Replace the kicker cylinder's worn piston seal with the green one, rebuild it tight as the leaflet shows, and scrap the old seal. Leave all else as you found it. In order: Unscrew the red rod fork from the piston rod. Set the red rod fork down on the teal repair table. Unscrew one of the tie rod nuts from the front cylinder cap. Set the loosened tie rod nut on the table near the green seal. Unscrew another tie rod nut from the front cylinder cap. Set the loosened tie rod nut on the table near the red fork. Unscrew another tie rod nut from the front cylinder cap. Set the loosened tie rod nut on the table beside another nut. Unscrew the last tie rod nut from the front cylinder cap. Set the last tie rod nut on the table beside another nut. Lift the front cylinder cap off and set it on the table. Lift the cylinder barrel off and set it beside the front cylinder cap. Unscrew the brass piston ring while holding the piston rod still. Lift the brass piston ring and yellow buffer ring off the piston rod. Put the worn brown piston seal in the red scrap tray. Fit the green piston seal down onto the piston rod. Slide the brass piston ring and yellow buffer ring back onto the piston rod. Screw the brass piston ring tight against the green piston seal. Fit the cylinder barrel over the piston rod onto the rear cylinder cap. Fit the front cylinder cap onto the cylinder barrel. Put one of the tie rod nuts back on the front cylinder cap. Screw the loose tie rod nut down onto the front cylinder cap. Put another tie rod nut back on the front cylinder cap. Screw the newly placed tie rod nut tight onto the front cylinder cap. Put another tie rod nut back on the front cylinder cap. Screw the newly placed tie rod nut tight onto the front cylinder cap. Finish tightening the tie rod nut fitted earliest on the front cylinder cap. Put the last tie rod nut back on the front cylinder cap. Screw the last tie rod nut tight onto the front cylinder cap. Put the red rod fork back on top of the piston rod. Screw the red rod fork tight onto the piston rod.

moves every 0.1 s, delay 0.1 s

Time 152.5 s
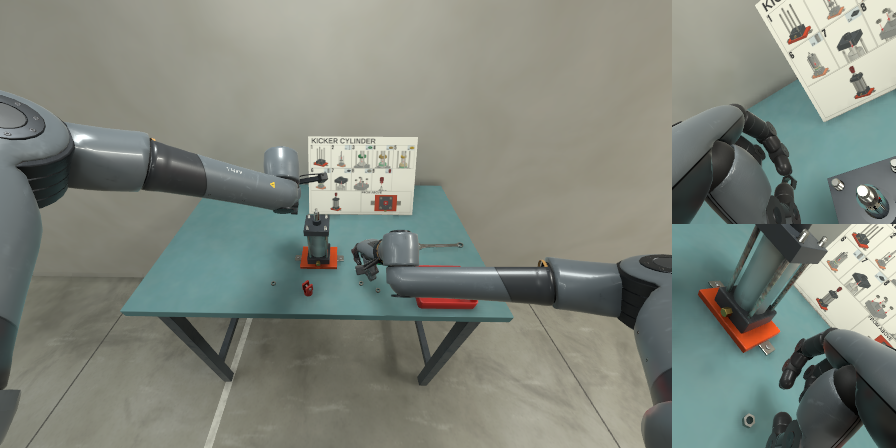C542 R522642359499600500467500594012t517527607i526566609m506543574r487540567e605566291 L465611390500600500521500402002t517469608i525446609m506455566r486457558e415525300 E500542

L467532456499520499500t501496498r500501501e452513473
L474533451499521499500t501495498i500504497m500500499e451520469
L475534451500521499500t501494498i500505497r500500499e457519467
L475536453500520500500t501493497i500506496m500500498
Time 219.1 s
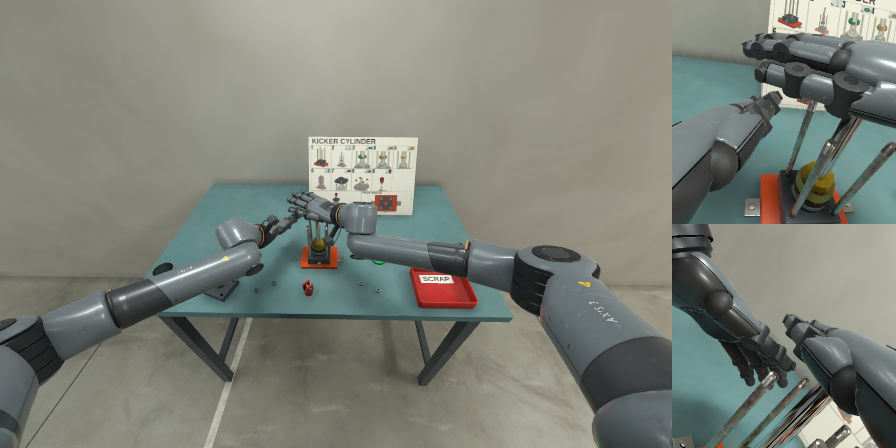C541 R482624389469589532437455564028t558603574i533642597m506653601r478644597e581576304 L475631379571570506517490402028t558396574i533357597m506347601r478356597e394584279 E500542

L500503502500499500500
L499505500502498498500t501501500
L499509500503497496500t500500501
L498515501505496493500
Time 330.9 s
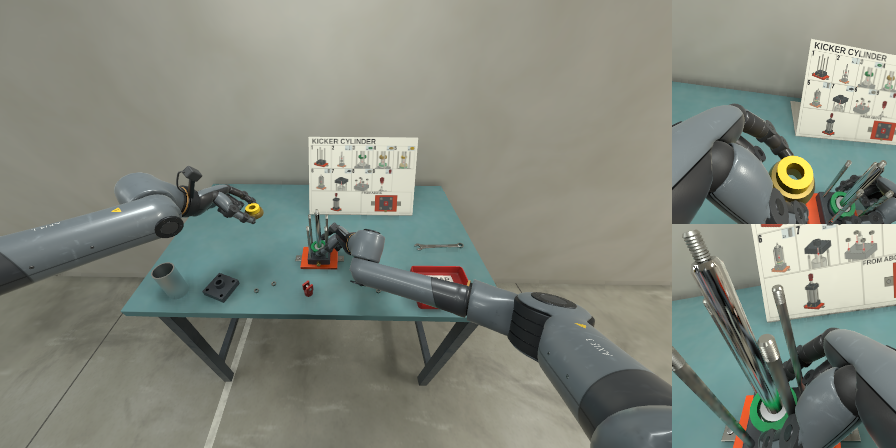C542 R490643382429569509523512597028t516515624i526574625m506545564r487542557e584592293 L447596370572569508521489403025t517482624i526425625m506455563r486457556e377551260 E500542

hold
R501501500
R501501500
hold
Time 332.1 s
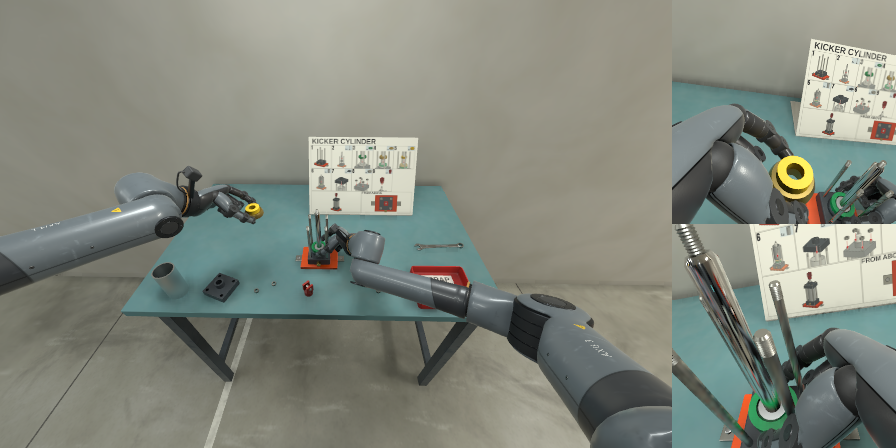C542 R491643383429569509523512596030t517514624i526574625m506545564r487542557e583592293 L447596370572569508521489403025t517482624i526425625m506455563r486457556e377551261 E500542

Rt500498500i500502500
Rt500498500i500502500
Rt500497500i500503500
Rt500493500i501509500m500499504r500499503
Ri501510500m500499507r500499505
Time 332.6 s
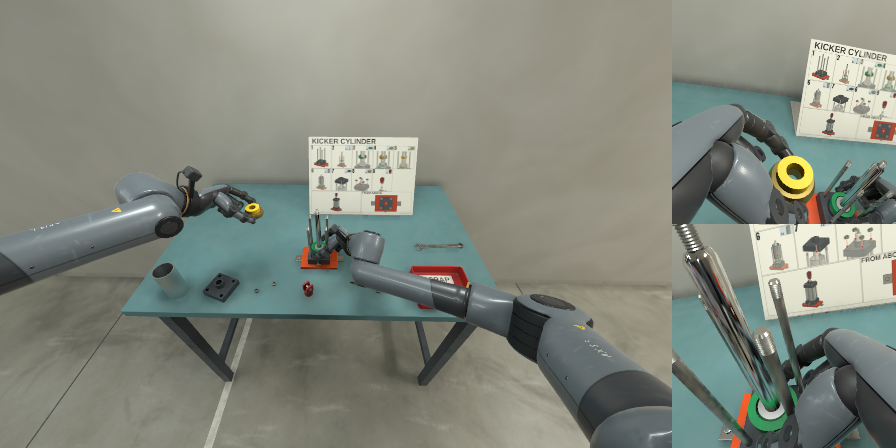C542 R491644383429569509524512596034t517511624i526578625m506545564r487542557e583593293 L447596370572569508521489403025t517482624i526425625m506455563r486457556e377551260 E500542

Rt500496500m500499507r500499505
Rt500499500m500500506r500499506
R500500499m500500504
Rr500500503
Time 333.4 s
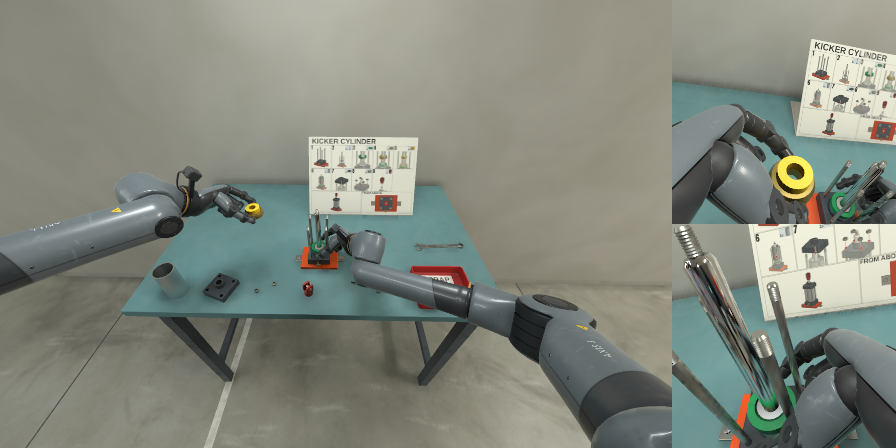C542 R492642382429569509524512596043t516506624i527587625m506543575r487540567e586591292 L447596370572569508521489403025t517482624i526425625m506455563r486457556e377551260 E500542

R521480497
R518482497
R511489498
R505495500
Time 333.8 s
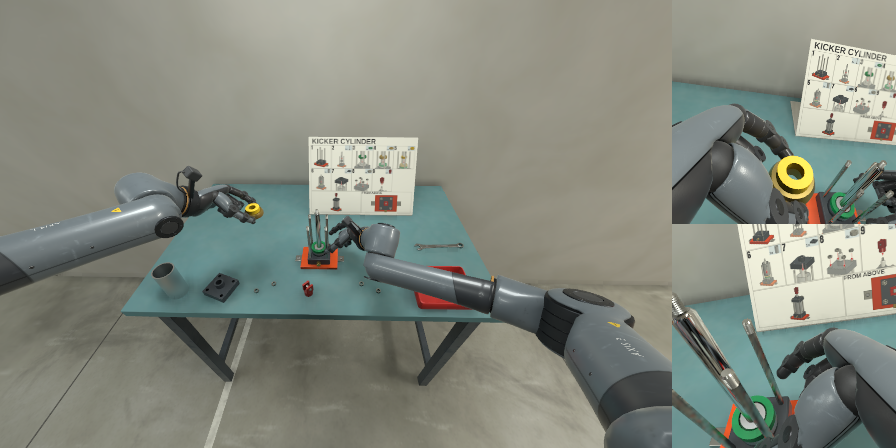C542 R500635381428569509524512596043t516506624i527587625m506544575r487540567e594586291 L447596370572569508521489403025t517482624i526425625m506455563r486457556e377551261 E500542

R501499500
hold
hold
hold
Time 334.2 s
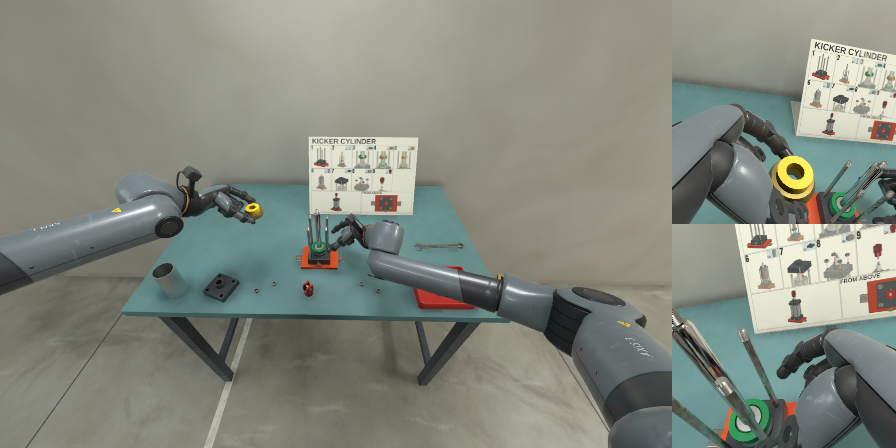C542 R500634381429569509524512596043t516506624i527587625m506544575r487540567e594586291 L447596370572569508521489403025t517482624i526425625m506455563r486457556e377551260 E500542

R500492500501499499500 L508499502
R500483499502497498500 L518500505
R501472499504496497500 L530501509
R502463499506494496500e511477504 L540501512
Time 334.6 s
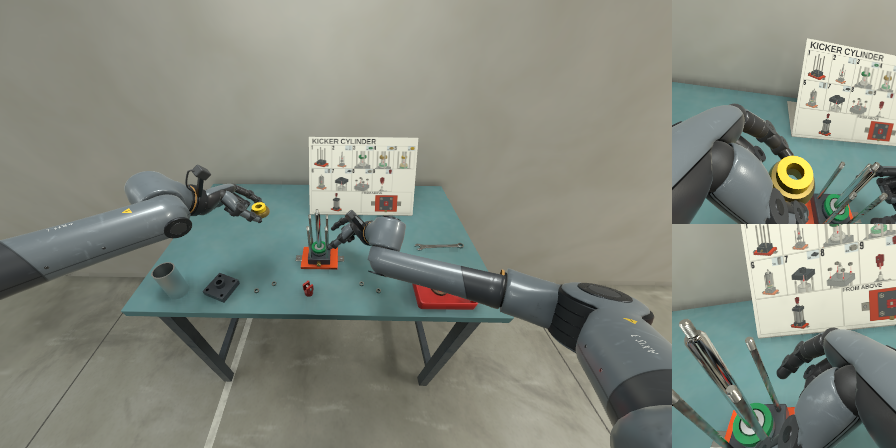C542 R501627381430571509521508598043t516506624i527587625m506544575r487540567e596582292 L454596372572569507521489403025t517482624i526425625m506455563r486457556e379555265 E500542

R503455497510491493500e514468505 L549500515
R505453495513487489500e515465503 L553500517
R506461493515485487500e515469499 L551500515500500500500
R507472492516484487500 L543500513
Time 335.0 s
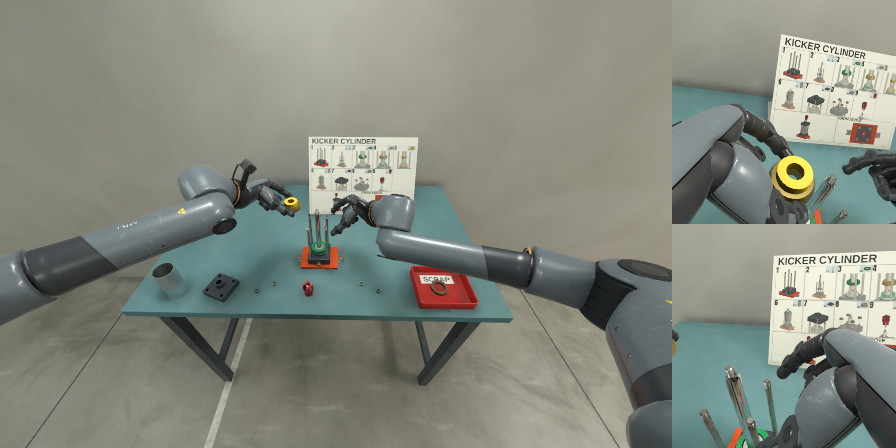C542 R503609379439579511503488599043t516506624i527587625m506544575r487540567e602569293 L475597379572569507521488403025t517482624i526425625m506455563r486457556e388566280 E500542

R507485491516483487500 L531500509
R507493491517483487500 L521499506
R507503491517483487500 L510500502500500500500
R508508491516483487500
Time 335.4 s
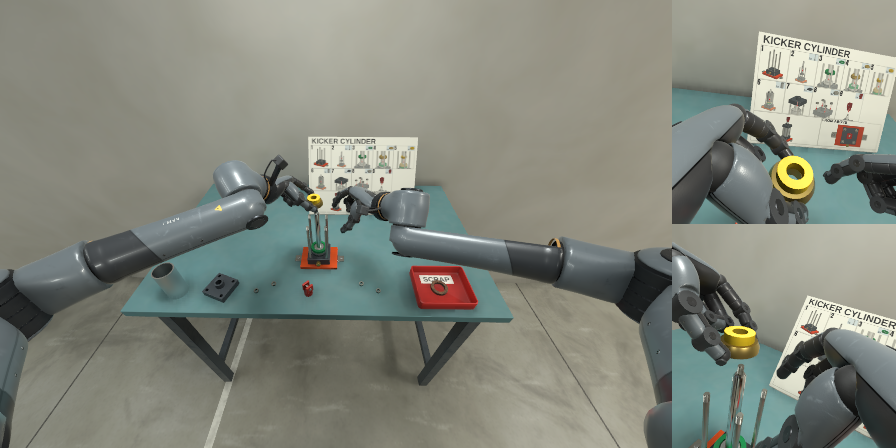C542 R506606376453586519474466590043t516506624i527587625m506544575r487540567e607563290 L485597382571570507521488403025t517482624i526425625m506455563r486457556e395569286 E500542

R508513491515484488500
R508516491515485488500 Lt504488498
R507516492513487490500
R506514493510490492500
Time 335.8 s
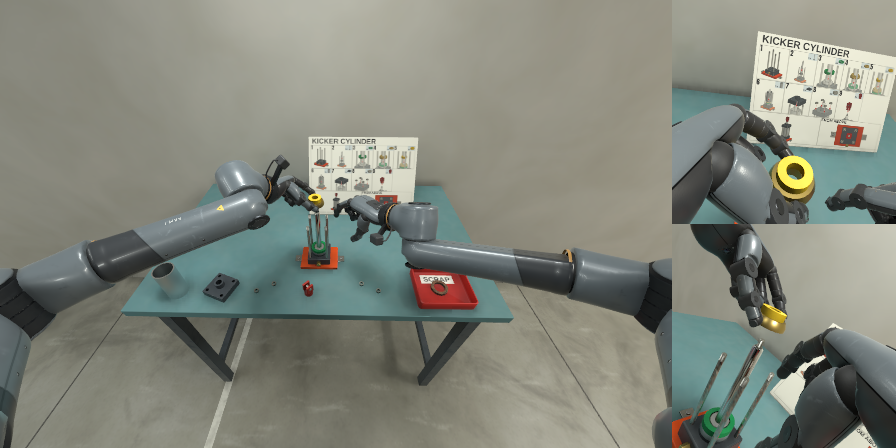C542 R510612373463588529449455573043t516506624i527587625m506544575r487540567e610565287 L485597382571570507521488403026t518482624i526425625m506455563r486457556e395569286 E500542

R504512495508492494500
R503509496506494495500
R502505497504496497500 Lt501487498i499513497
R501502499
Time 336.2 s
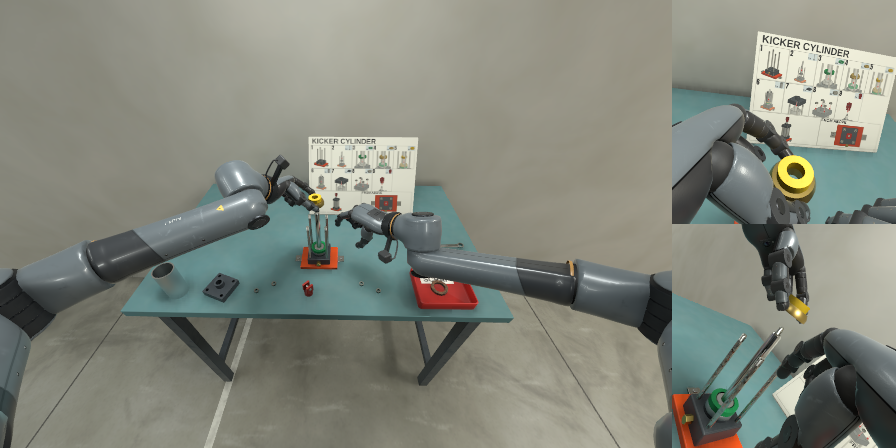C542 R512616371467588534439453563043t516506624i527587625m506544575r487540567e611568285 L485597382572570507521488403026t518482624i526425625m506455563r486457556e395569286 E500542

R500500500
hold
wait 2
L500504500
L500509501
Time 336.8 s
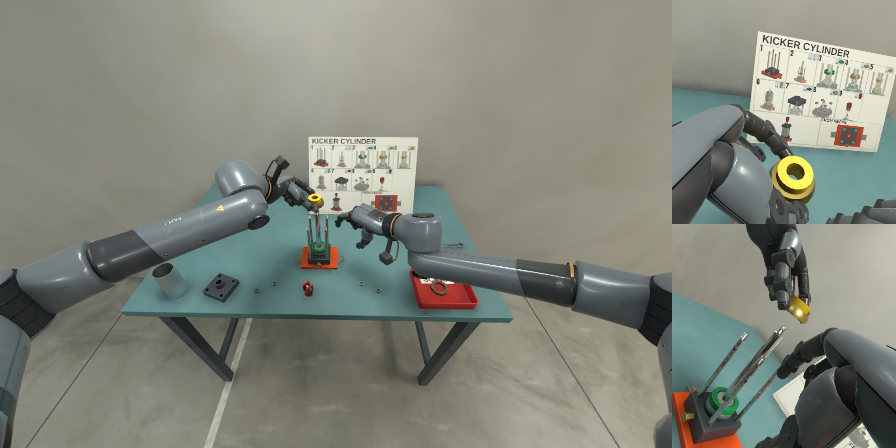C542 R512616371467588534438452563043t516506624i527587625m506544575r487540567e611568285 L485597382572570507521488403025t517482624i526425625m506455563r486457556e395570286 E500542

R500500500 L501512501e501502500
L501510500501500500500
L500508500
L499508500
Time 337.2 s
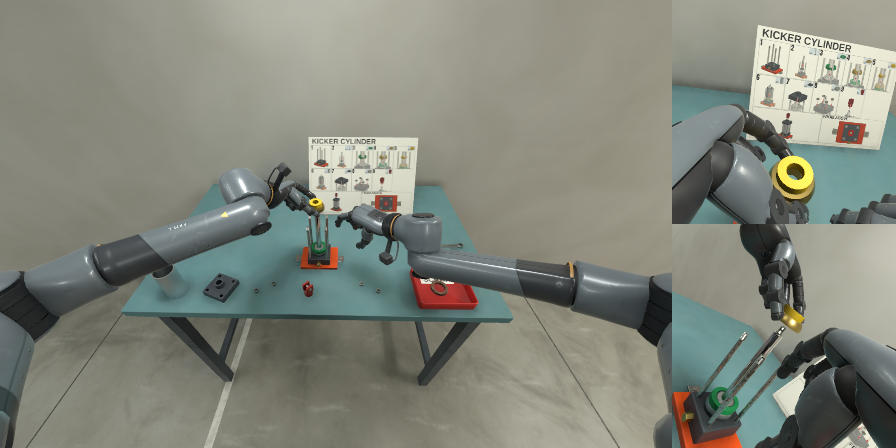C542 R512617371467588534438452563043t516506624i527587625m506544575r487540567e610568285 L485602382571570507521489403025t517482624i526425625m506455563r486457556e395572286 E500542

L499508500
L500508499
L500508499
L500507500
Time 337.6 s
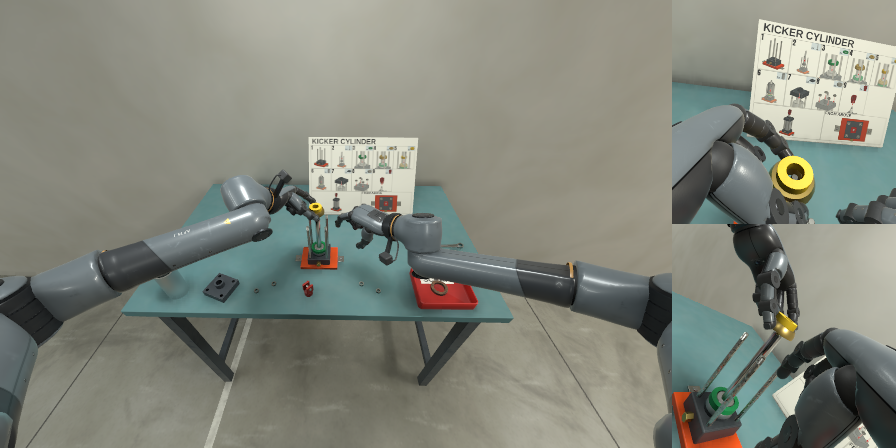C542 R512617371467588534438452563043t516506624i527587625m506544575r487540567e610568285 L485606382571570507521489403025t517482624i526425625m506455563r486457556e395573286 E500542

hold
L500501499
hold
hold
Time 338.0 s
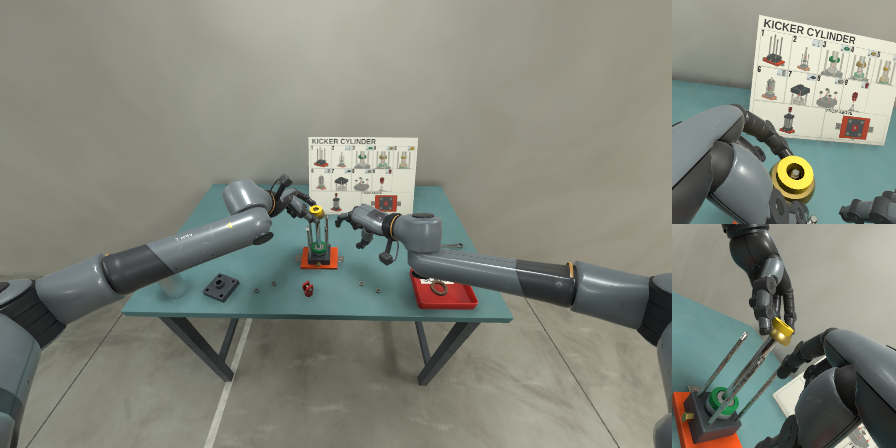C542 R512617371467588534438452563043t516506624i527587625m506544575r487540567e610568285 L485607382571570507521489403025t517482624i526425625m506455563r486457556e396574285 E500542

L500507500
L500515500
L500525500
L499532500
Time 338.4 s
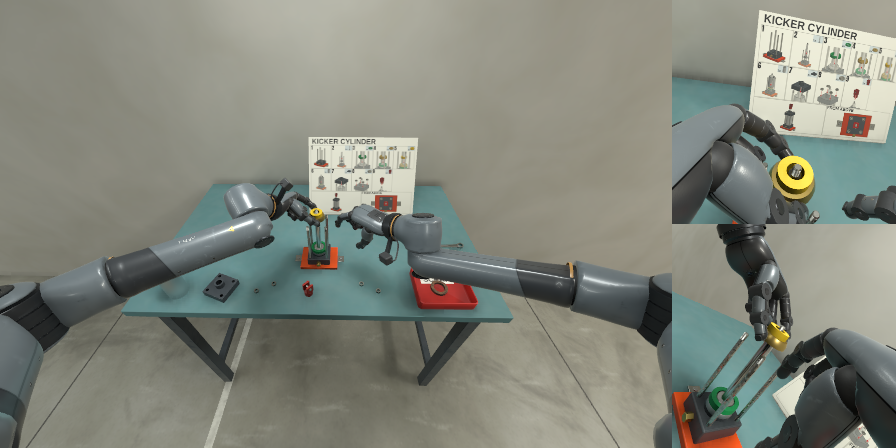C542 R512617371467588534438452563043t516506624i527587625m506544575r487540567e610568285 L485612382571570507521489403025t517482624i526425625m506455563r486457556e397577285 E500542

L500537499500501500500
L500537499
L499536498e506515497
L499530498
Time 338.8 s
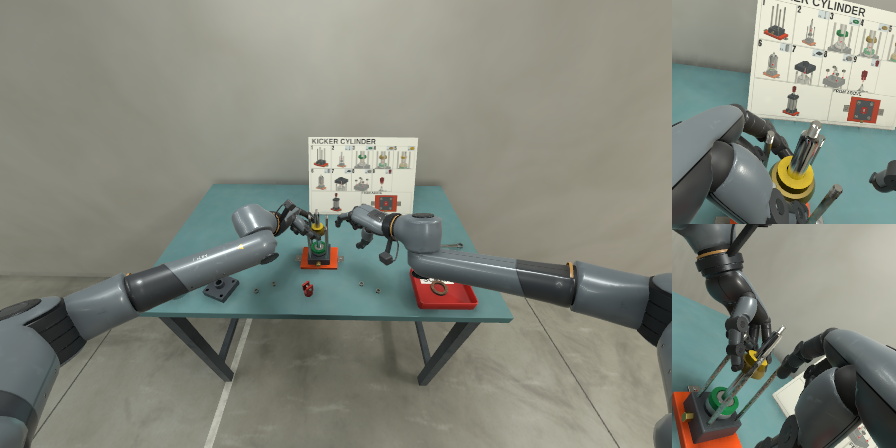C542 R512617371467588534439452563043t516506624i527587625m506544575r487540567e610568285 L485628382571570506520489403025t517482624i526425624m506455563r486457556e399585284 E500542

L499522499
L499515498
L499511498
L499508499
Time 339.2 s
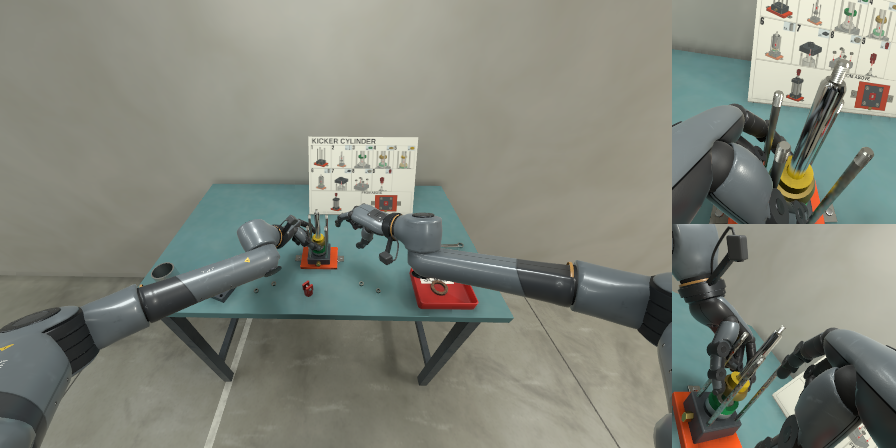C542 R512616371467588534438452563043t516506624i527587625m506544575r487540567e610568285 L485636382571570507520489403025t517482624i526424624m506455563r486457556e401588283 E500542

L499507499
L499506498
L499504498
hold
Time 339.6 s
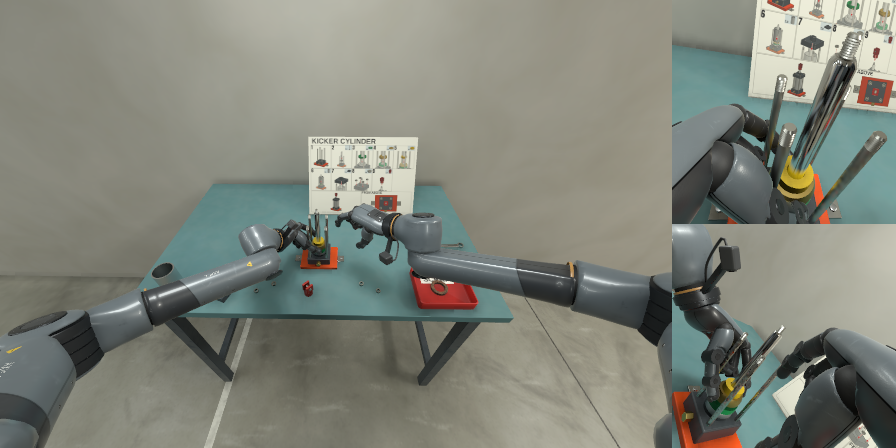C542 R512616371467588534439452563043t516506624i527587625m506544575r487540567e610568285 L485639382571570507520489403025t517482624i526424624m506455563r486457556e402589283 E500542

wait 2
L499499499t501494499i500507499
Lt500501500i500501500
L499498499i500499500
L499497499t500502500i500499500
L495494499t500502500i500499500
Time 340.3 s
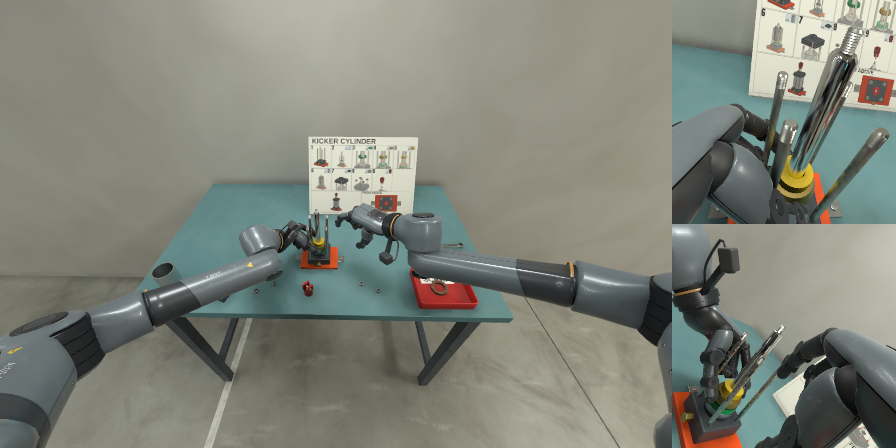C542 R512616371467588534438452563043t516506624i527587625m506544575r487540567e610568285 L485639382571570507520489403028t517483624i526422625m506455563r486457556e402589283 E500542

L490491498t500503500i500498500
L483486498501499499500t500509500i501492500m500501504r500501504
L476484497503497497500t500510500i501490500m500500506r500501505
L470488497507494491500i501492500m500500506r500500506
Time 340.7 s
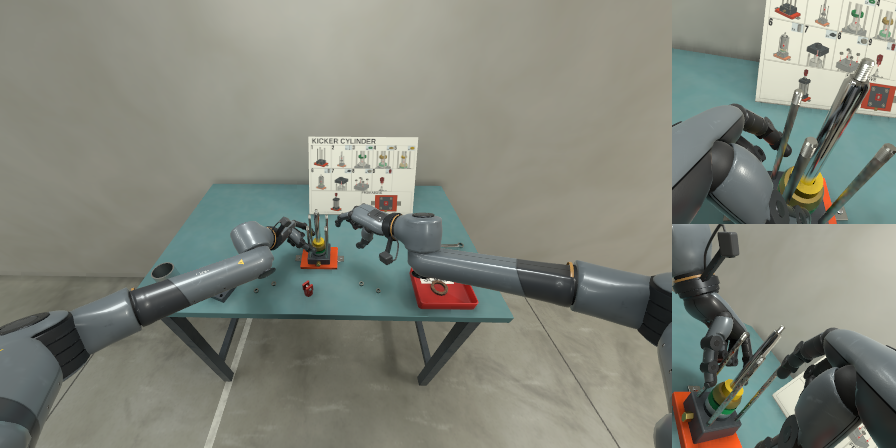C542 R512616371467588534439452563043t516506624i527587625m506544575r487540567e610568285 L478633382572568510522490403040t517490624i527413625m506456567r487458559e397586279 E500542

L469496497511491486500t500503500i500497500m500500506r500501505
L475501499511492486500t500501500i500503500m500500505r500501505
L482503500509494490500m500500504r500502504
L491502500505496494500
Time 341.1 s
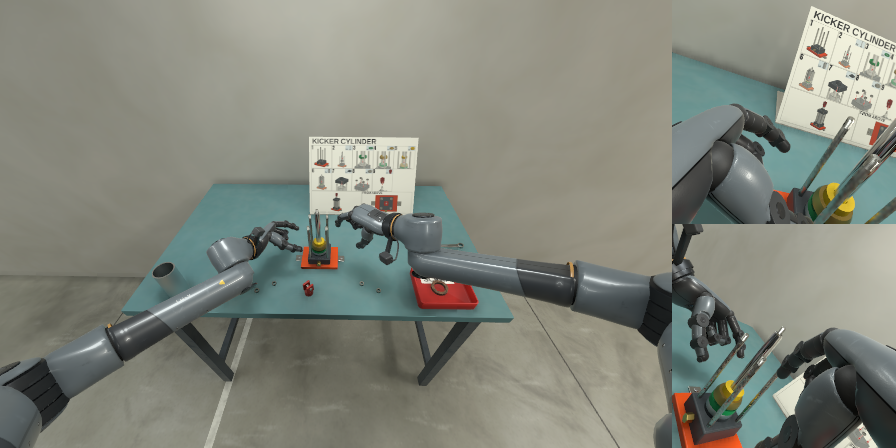C542 R512616371467588534438452563043t516506624i527587625m506544575r487540567e611568285 L468632382581552527531500405043t517494624i527412625m506456573r487459565e396598266 E500542

hold
hold
hold
hold
Lt516492501i501491499m500500507r500500501
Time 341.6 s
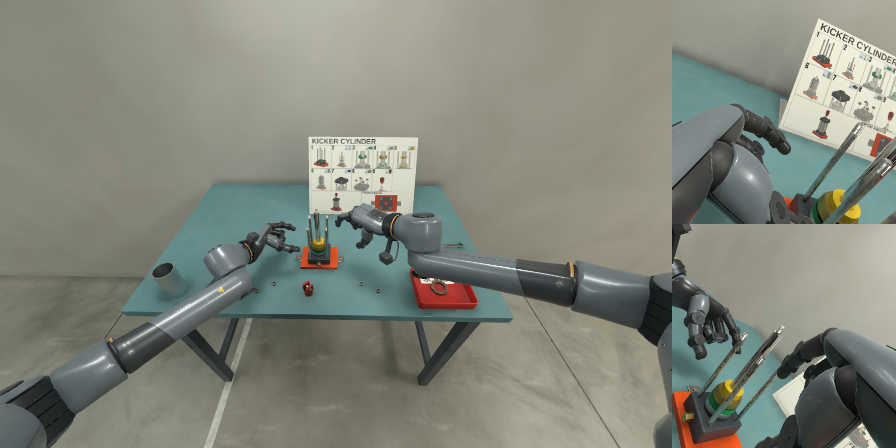C542 R512616371467588534438452563043t516506624i527587625m506544575r487540567e611568285 L467633382582550529533500406043t517494624i527413625m506456574r487460566e397600264 E500542

Lt544468494i502476495m500489532r500501515
Lt555444478i505457483m500447550r499475546
Lt538428460i504460479m500404527r494424546
Lt501431455i503472480m500404494r492403518
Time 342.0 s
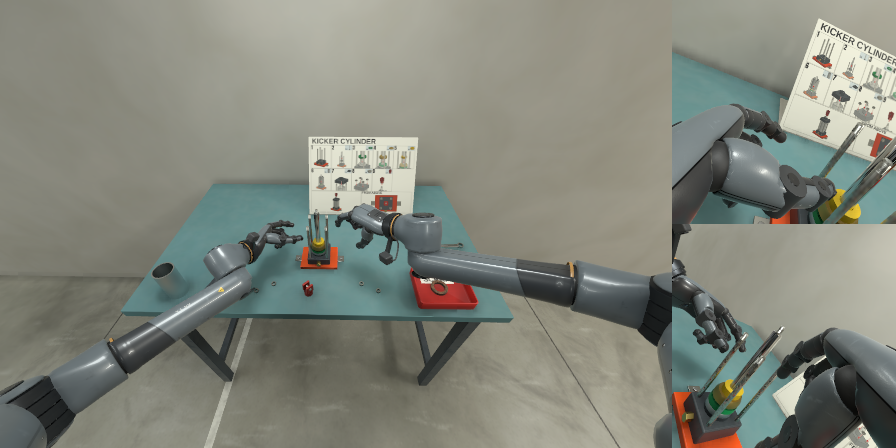C542 R512616371467588534438452563043t516506624i527587625m506544575r487540567e610568285 L467633382582550529533500406035t569455613i531380615m506428621r487452600e397600264 E500542

Lt485456471i502486487m500441476r492420484
Lt483479488i501495495m500488492r497470485
Lt492497501i499506507m500507505r499493494
Lt495512509i496537525m500545520r502524514
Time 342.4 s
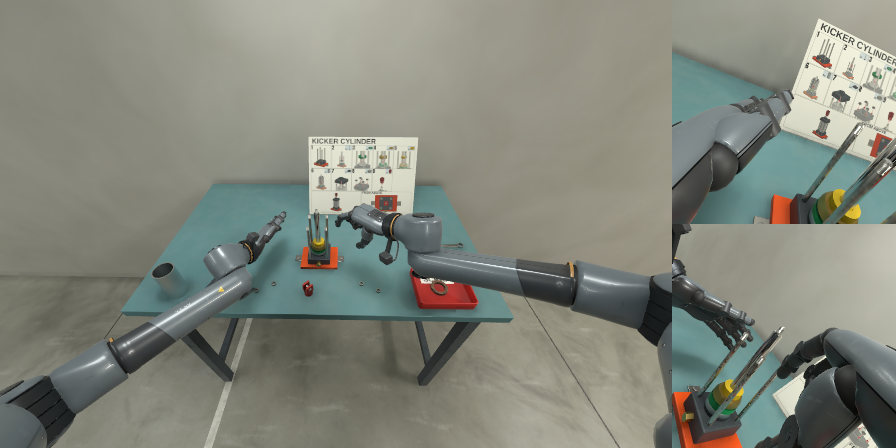C542 R512616371467588534438452563043t516506624i527587625m506544575r487540567e611568285 L467633382582550529533500406027t562400576i533360599m506353607r479362603e397600264 E500542

Lt489527512i493569528m500586501r506567513
Lt478540508i492579515m500590465r508592480
Lt468543498i495555502m500557455r505571454
Lt474533494r502531453
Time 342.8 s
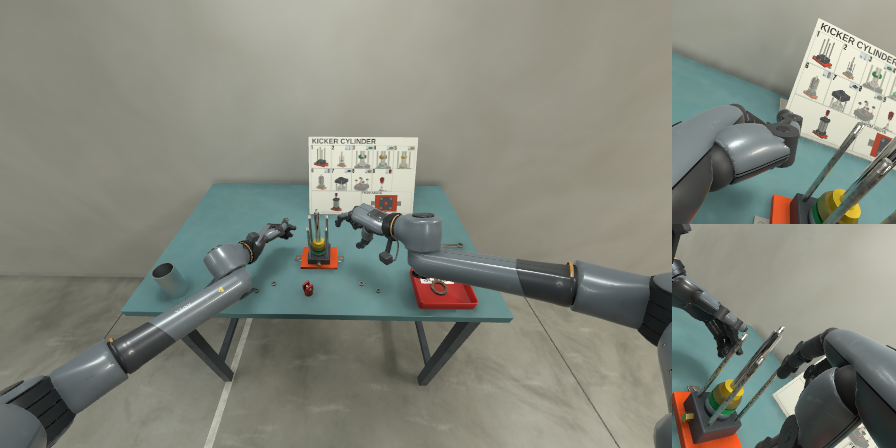C542 R512616371467588534438452563043t516506624i527587625m506544575r487540567e611568285 L467633382582550529533500406000t545430587i525434628m506449598r486446604e397600264 E500542

Lt486517495m500503491
Lt490507493i500499500m500501494r500500492
Rt501501500 Lt490504496i500496501m500500495
Rt517509501i501509499m500500506r500500501 Lt491503494i500495502m500500496
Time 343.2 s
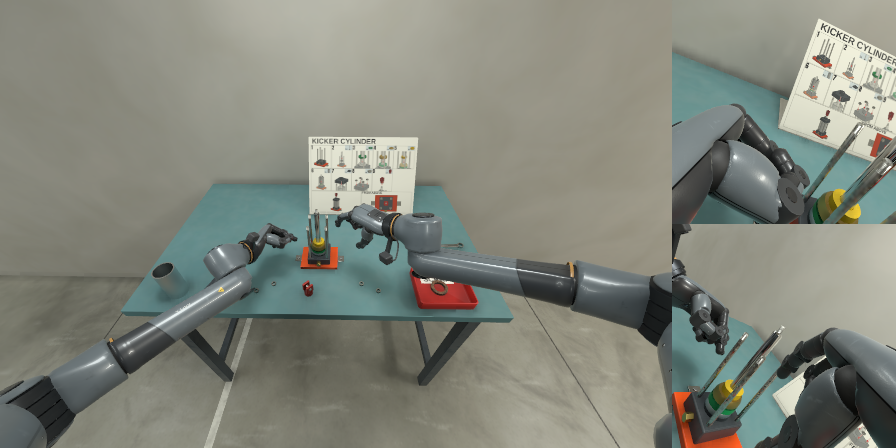C542 R512616371467588534438452563043t516506624i527587625m506544575r487540567e611568285 L467633382582550529533500406000t534453586i523461620m506456578r487460568e397600264 E500542

Rt543530495i502523495m500511531r500499515 Lt491504496i501491504
Rt554554479i505546480m500554549r499526546 Lt491504494
Rt538571461i505544475m500597527r494577546 Lt491504496i501491504
Rt499572455m500596494r492597517 Lt492504494
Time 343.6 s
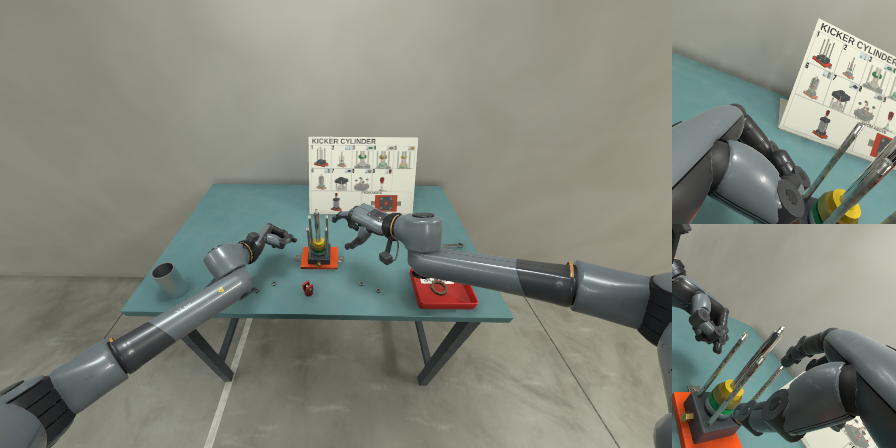C542 R512616371467588534439452563037t568543614i531622615m506572620r487548601e610568285 L467633382582550529533500406000t534455586i523462619m506456575r487460567e397600264 E500542

Rt484547469i501512489m500559476r493575487 Lt495501497i501493503
Ri501505494r497533482 Lt498500498i500497501
Rt490506497m500506494r499510491
R499499500t498501499r499506495 L501501500
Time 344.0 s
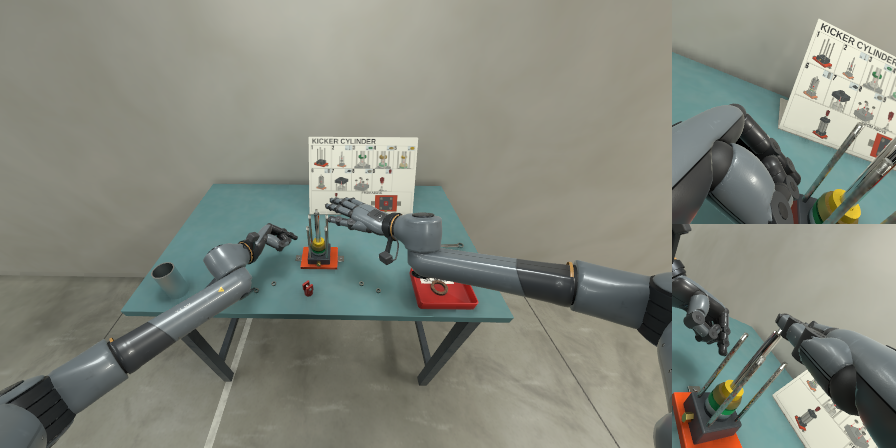C542 R512616371467588534439452563029t561602575i533641598m506652603r479639602e611568285 L467633382582550529533500406000t525458581i524452624m506456575r487460567e397600264 E500542

R493495503t499501499r499505495 L506507500t499499499i500501500
R486491507t500501499 L512513500i500502499
R476486513 L514516500i500501500
R467484517 L512515500
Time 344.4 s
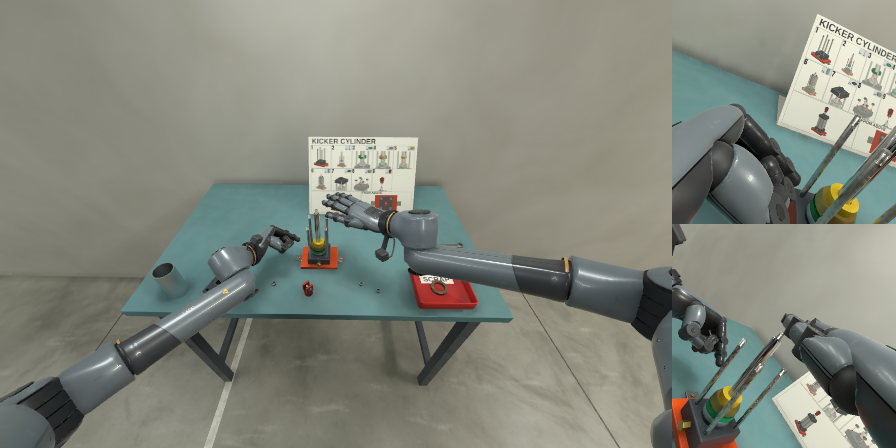C542 R508614373467588534439452563028t559603574i533642596m506653601r478644597e607566290 L470636382582550529533500406000t524457581i523454623m506456575r487460567e401604264 E500542

R457484522t500500501e467487531 L507510500t499499500i500500501
R452487524e459491532
R456496522t501500500
R465507517
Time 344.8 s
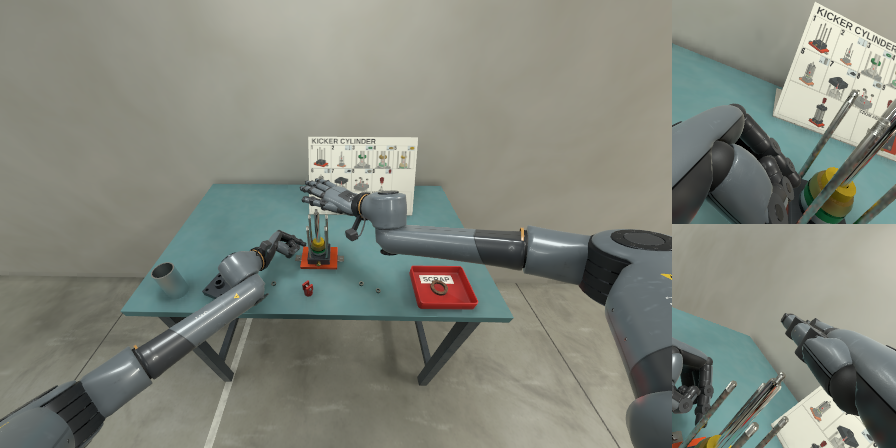C542 R489608383467588534438453563029t559603574i533642596m506653601r478644597e591563302 L473640382582550529533500406000t523456581i523454623m506456575r487460567e404606264 E500542

R481516510
R494520504
R501522501t498501500
R501518500
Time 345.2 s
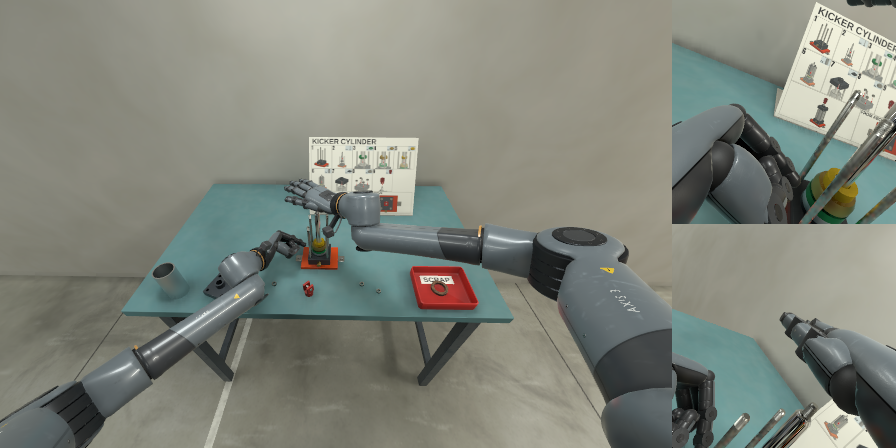C542 R482615387467588534438453563029t561602574i533642596m506653601r478644597e584570304 L473640382582550529533500406000t523456581i523453623m506456575r487460567e404606264 E500542

R500514499
R499510499t500500501
R500509500
R501508500
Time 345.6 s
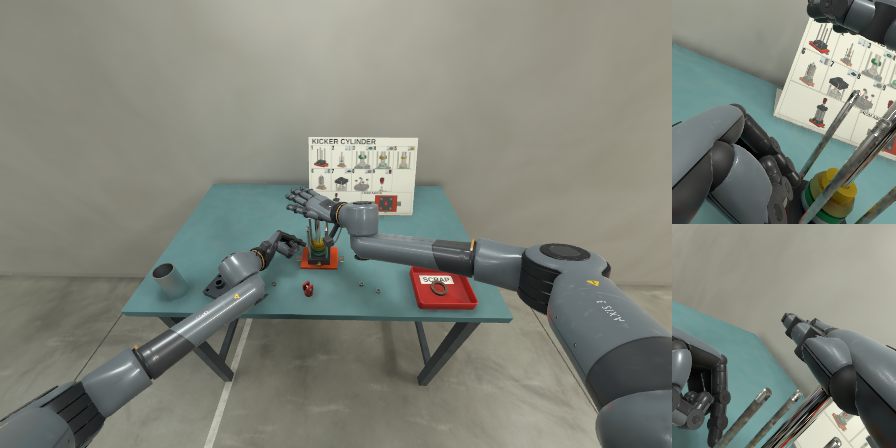C542 R482621386467588534438452563029t560603574i533642596m506653601r478644597e583575302 L473640382582550529533500406000t523456581i523453623m506456575r487460567e404606264 E500542

R501509500
R500510500t499501500
R500513501t498501500
R501513502t499501500
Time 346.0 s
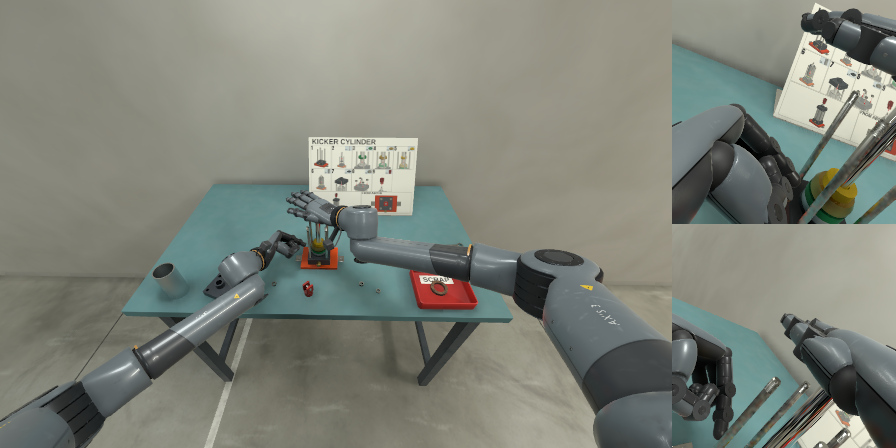C541 R482624387467588534438453563029t560603574i533642596m506653601r478644597e582577302 L473640382582550529533500406000t523456581i523453623m506456575r487460567e404606264 E500542

R501516502t497501500
R500519501t499500500
R500519501
hold
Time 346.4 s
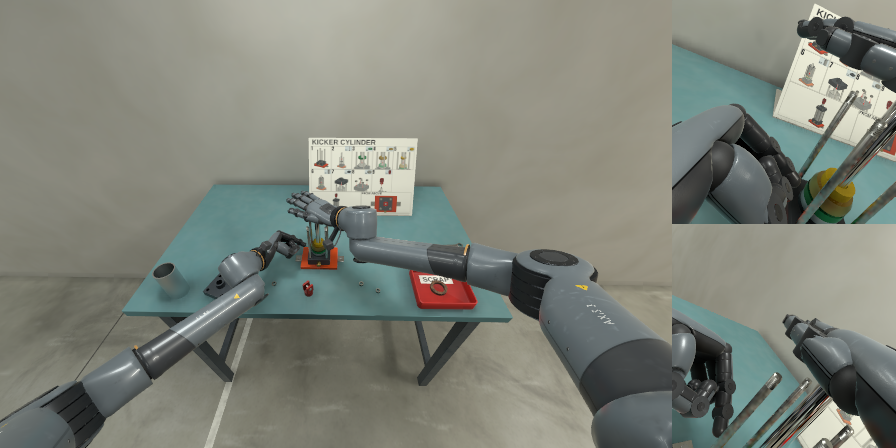C541 R482624388467588534438453563028t557603574i533642596m506653601r478644597e581576304 L473640382582550529533500406000t523456581i523453623m506456575r487460567e404606265 E500542

hold
hold
L500501502
hold
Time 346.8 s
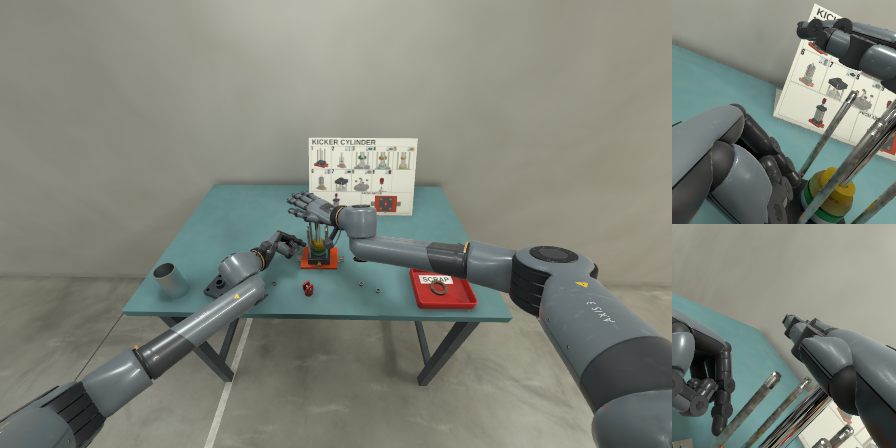C541 R482625389468589533438454564029t558603574i533642596m506653601r478644597e581576304 L473640382582550529533500406000t523456581i523453623m506456575r487460567e404606265 E500542

L500502503
L499503505
L500502505500500500500
hold
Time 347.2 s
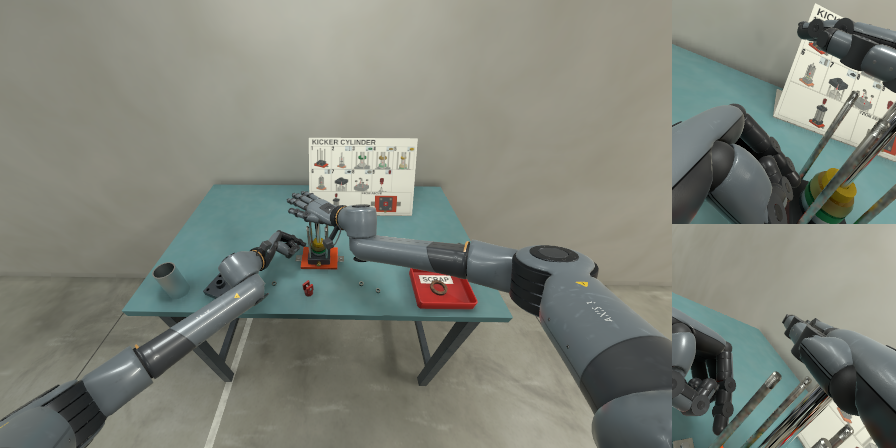C541 R482624389468589533438454564029t558603574i533642596m506653601r478644597e581575304 L473640383582550529533501406000t523456581i523453623m506456575r487460567e404606266 E500542

L500502502
hold
L501502501
L506503496
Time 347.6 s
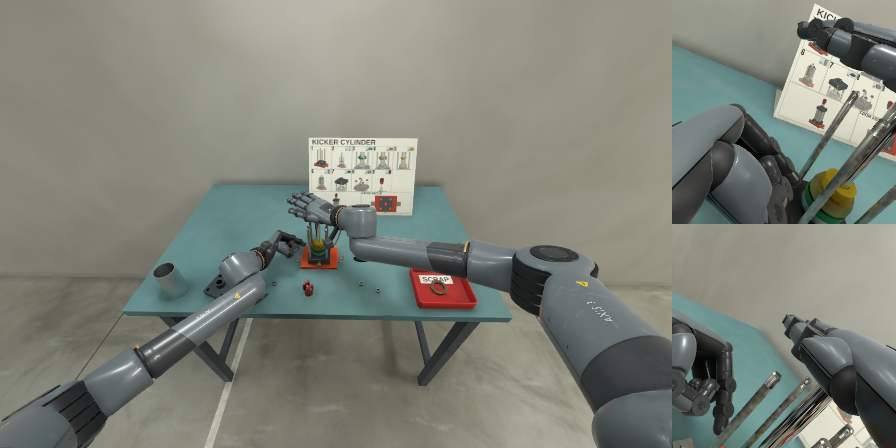C541 R482624389468589533438454564029t558603574i533642596m506653601r478644597e581575304 L473640383582550529533501406000t523456581i523453623m506456575r487460567e404607265 E500542

L512505492
L517504494e508509496
L517503500
L510501509i500496502
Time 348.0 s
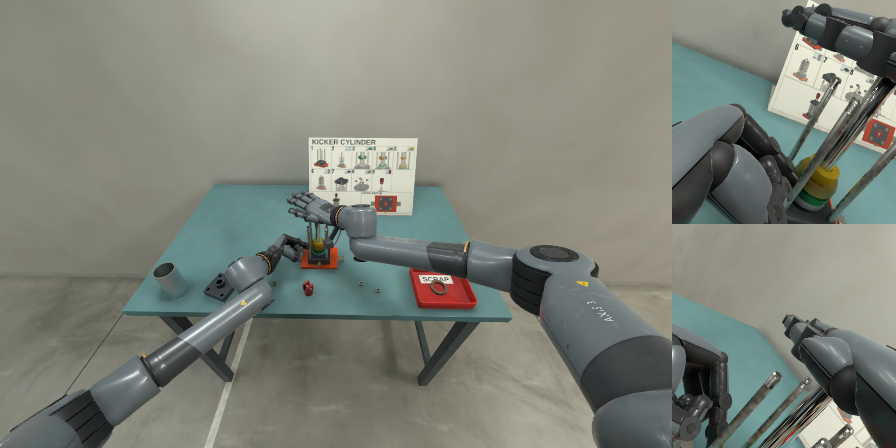C541 R482624389468589533438454564029t558603574i533642596m506653601r478644597e581575304 L478641380581550530534501406000t523456581i523454623m506456575r487460567e407610264 E500542

L508501515i500496502
R500519499 L509501520i500496502
R500519500 L509501521i501492504
R500519500 L503501513i501491504
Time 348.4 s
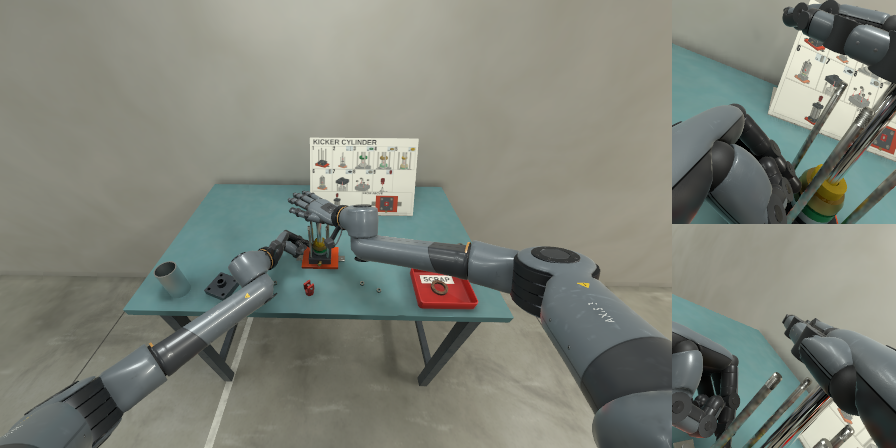C541 R483624389467589533438454563029t558603574i533642596m506653601r478644597e582576304 L479640386582550529533501406000t523456581i523453624m506456575r487460567e410608269 E500542

L492502500
L491502486
R498519499 L496501480i500501500
L507502487i500502499
